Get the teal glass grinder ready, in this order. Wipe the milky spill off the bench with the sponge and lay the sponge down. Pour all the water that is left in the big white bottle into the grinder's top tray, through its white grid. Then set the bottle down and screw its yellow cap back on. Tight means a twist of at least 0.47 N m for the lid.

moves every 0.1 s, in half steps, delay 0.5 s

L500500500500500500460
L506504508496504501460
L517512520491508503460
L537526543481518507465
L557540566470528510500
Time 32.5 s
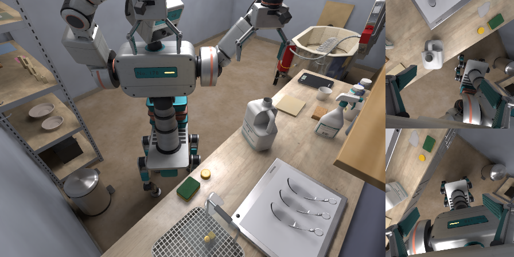C545 R469581428500600500400500497144e399553454 L563588430500600500400500496144e583561502

L564548576464534510500
L563548574462536509500e602656582
L555544565464534510500e587658558
L545540552469532507500e570646538
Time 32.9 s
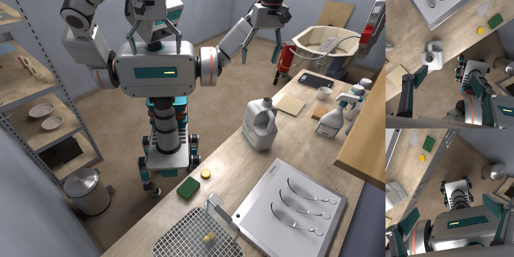C545 R469581428500600500400500497144e399553454 L565590432499600496400499500100e587565506

L537536543473528506500
L532532537475526505500
L530528532476524503500e525598522
L527526529478524504500e513584531
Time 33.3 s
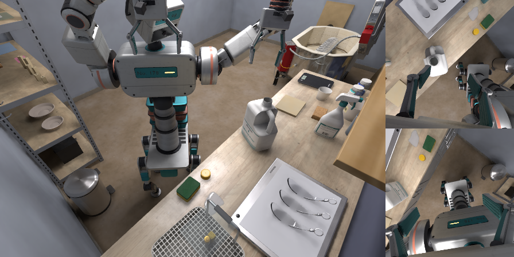C545 R469581428500600500400500497144e399553454 L574596443491597478402495517092e601582517

L524526524478524504500e503574543
L522526524476526503500e494564553
L521528519472526504500e486562565
L520530517469530505500e484570566
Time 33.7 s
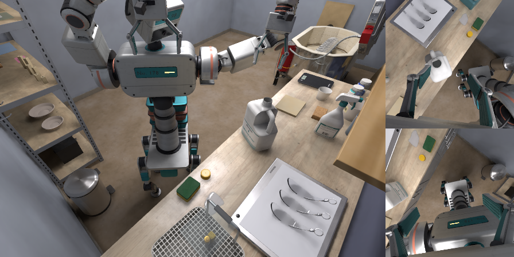C545 R469581428500600500400500497144e398553454 L581602450481591462407495535092e612610523

L515534507462534507500e480578565
L506538494452542506500e482596553
L492540470446548506500
L472538441442550505500
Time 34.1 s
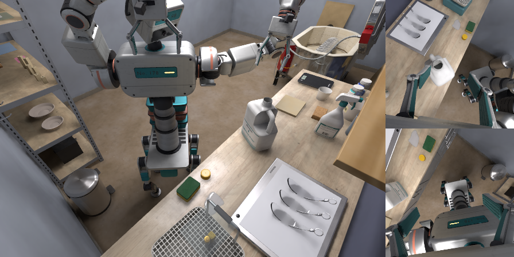C545 R469581428500600500400500497144e399553454 L585606453474585454412498547092e613619527

L451534414446548504500
L433528391451540502500
L422522380460532500500e517528451
L415518375468524496500e523508438
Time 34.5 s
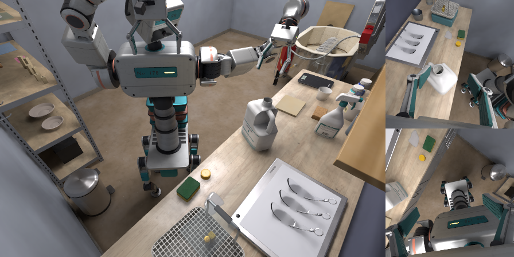C545 R469581428500600500400500497144e398553454 L586612453458570442425510565092e610636540

L411516374474518496500
L410516372481514494500
L409516374485510495500
L407516373490506493500
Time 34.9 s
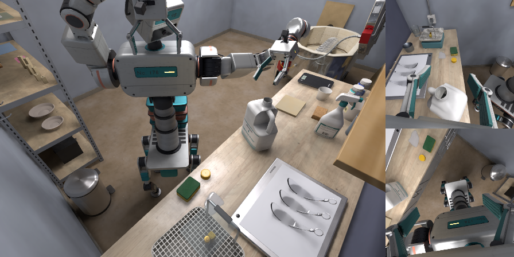C545 R469581428500600500400500497144e398553454 L577617438442552437442528577092e610645536

L407518375494502494500
L404520376497500491500
L404522378500498492500
L404524378503496490500
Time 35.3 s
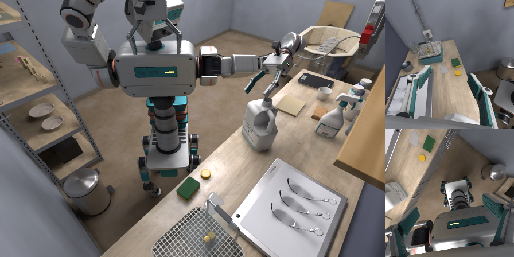C545 R469581428500600500400500497144e398553454 L563620418437546437451539578092e615642525

L404528378507494490500
L403532380510492486500
L400536383513488485500
L399542385517486484500e455438340
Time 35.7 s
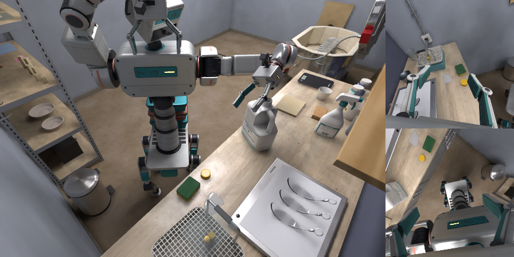C545 R469581428500600500400500497144e398553454 L550622401438546437454543578092e617635513

L400550390522482484500e439434339
L401558394527478481500e422428340
L403568401534476479500e403428340
L404580412539472476500
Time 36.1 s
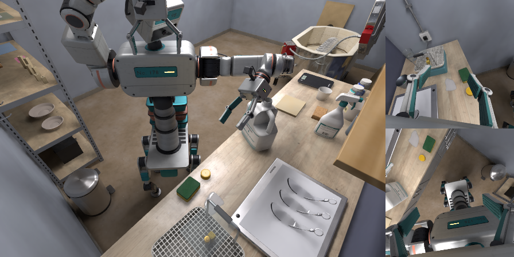C545 R469581428500600500400500497144e398553454 L532627380443554438455542579092e616623483

L407596427548468475500
L415612444554464473500
L426624469561460471500
L439636494566458470500
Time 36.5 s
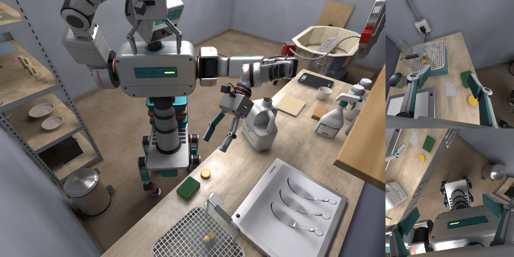C545 R469581428500600500400500497144e399553454 L516636363455568442451536580092e604613458

L455638517567458473500
L468632534562460475500
L481612540553466479500
L490588539540474485500
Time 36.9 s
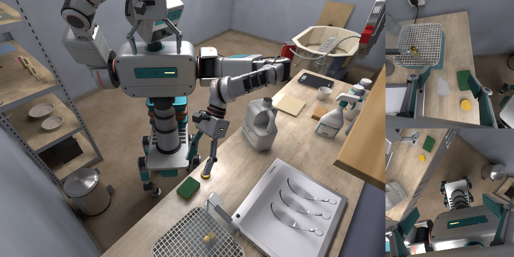C545 R469581428500600500400500497144e399554455 L503652353475587458441521578092e583604435

L495558530526484489500
hold
L500512508507496498500
L499504502
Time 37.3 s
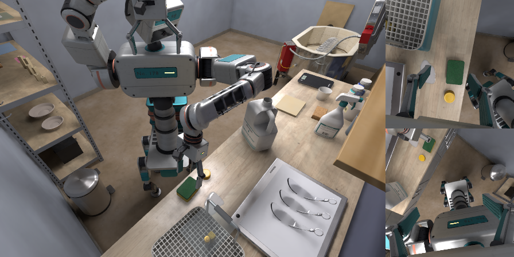C545 R469581428500600500400500497144e399554455 L496673357495599488427504568092e562605422

hold
hold
L500522500
L499546502
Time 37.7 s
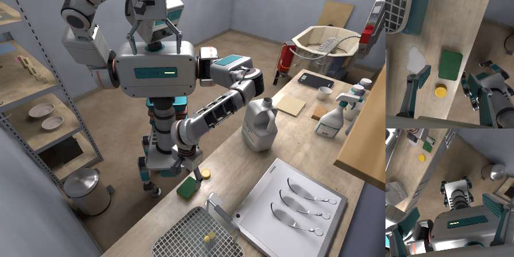C545 R469581428500600500400500497144e399554455 L496681361500600500422500563092e556607419

L499572502
L500582500
L500580500
L499570502
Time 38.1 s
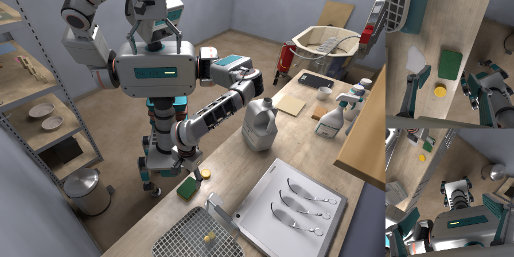C545 R469581428500600500400500497144e399554455 L496681361500600500422500563092e556608419

L499546502
L500526500
hold
L500502500500500500460
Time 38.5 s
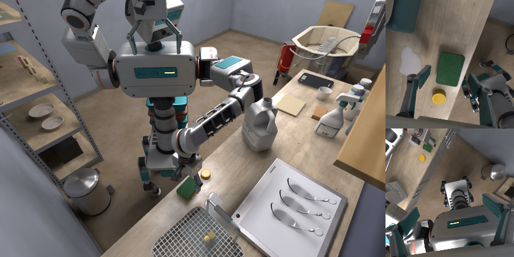C545 R469581428500600500400500497144e399554455 L496693361500600501422500563092e557614417

L500500500500500500460
L500500500500500500460
L500500500500500500461
hold
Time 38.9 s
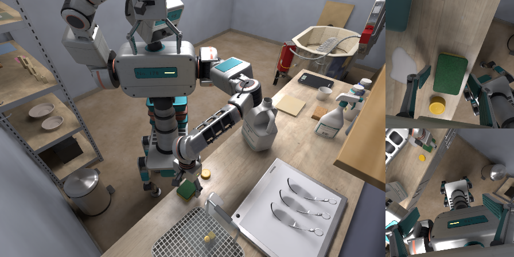C545 R469581428500600500400500497144e399554455 L496699361500600500422500563092e557618417

hold
L500498500
L500480500
L508460496500502500500
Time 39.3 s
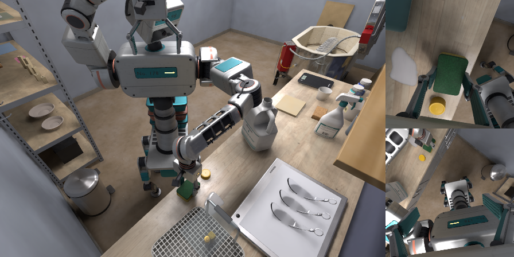C545 R469581428500600500400500497144e399554455 L496699361500600500422500563052e557618417

L539458476500506500500
L575468454498510499500
L606488436500514500500
L618500430500516500500
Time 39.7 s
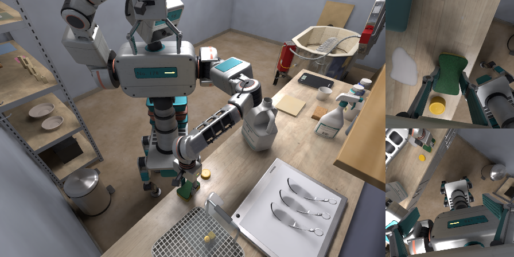C545 R469581428500600500400500497144e399554455 L496698361500600500422500563047e557617417

L605504438500516500500
L582506450498512499500
L551504470498508499500
hold
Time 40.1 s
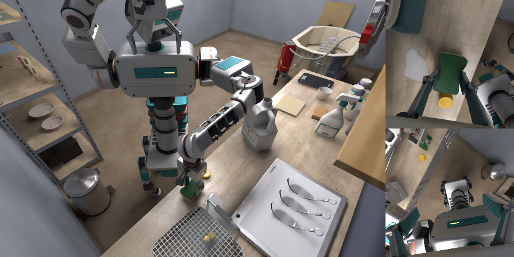C545 R469581428500600500400500497144e399554455 L505693355500600500425500566047e559615418

hold
hold
hold
L500516500
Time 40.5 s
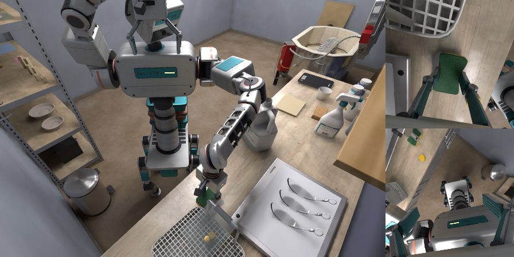C545 R469581428500600500400500497144e399554455 L519694346499600500430499571047e561617419

L503532499
L508540500
L511532504
L499520516e511500504
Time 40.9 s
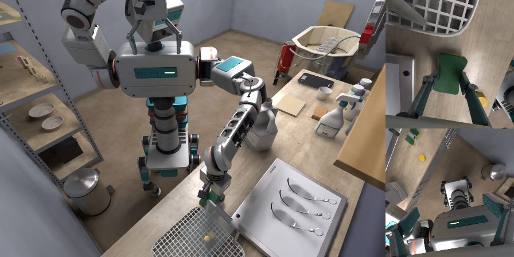C545 R469581428500600500400500497144e399554455 L520694346500600500431500572047e561617419

L480510525
L465508512
L461506490
L480504464
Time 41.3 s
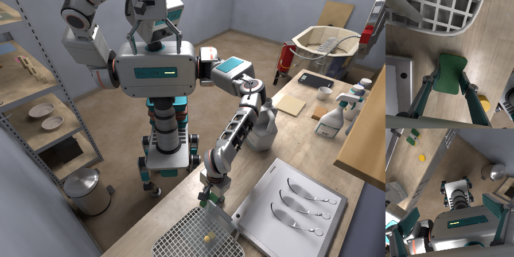C545 R469581428500600500400500497144e399554455 L521699346500600500431500572047e562619418

L505504451
L531504453
L550504461
L558504482
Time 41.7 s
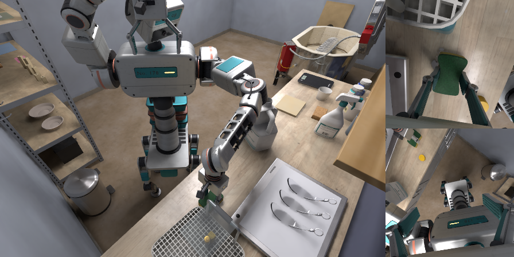C545 R469581428500600500400500497144e399553454 L518699348500600499430501572047e561619418

L559504506
L542504532
L520504550
L494504559
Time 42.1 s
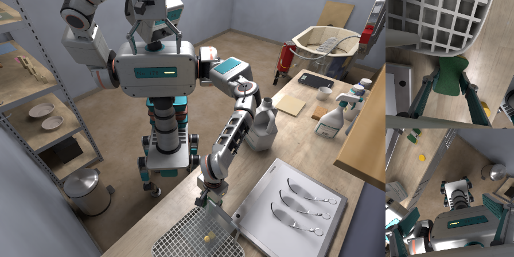C545 R469581428500600500400500497144e399553454 L519699341500600500431500572047e556620416

L472504558
L457504552
L447504542
L441502522
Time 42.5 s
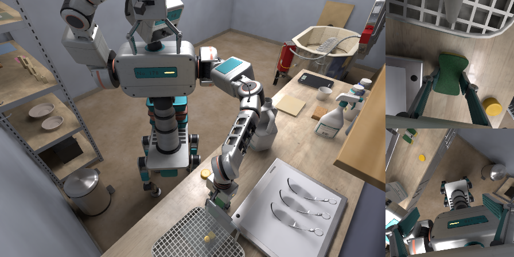C545 R469581428500600500400500497144e399553454 L527699342500600499431500572047e560620417

L439502500
L449502476
L465504458
L493504448
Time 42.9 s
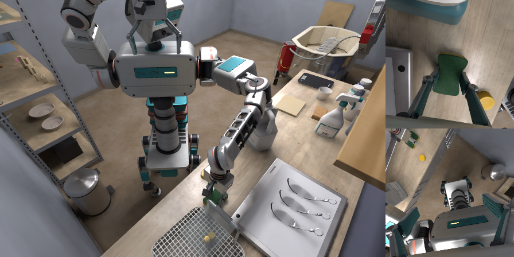C545 R469581428500600500400500497144e399554454 L523700350500600499430501572047e567618421

L519504445
L537504447
L547504450
L553504464
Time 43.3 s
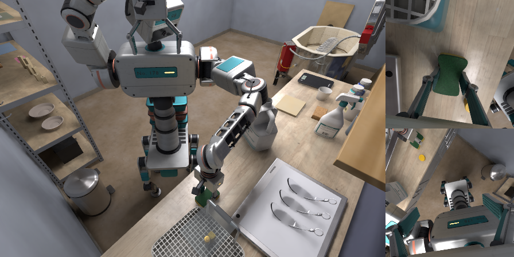C545 R469581428500600500400500497144e399553454 L515699351500600500430501572047e563618419

L558504482
L555504511
L546504533
L524502549
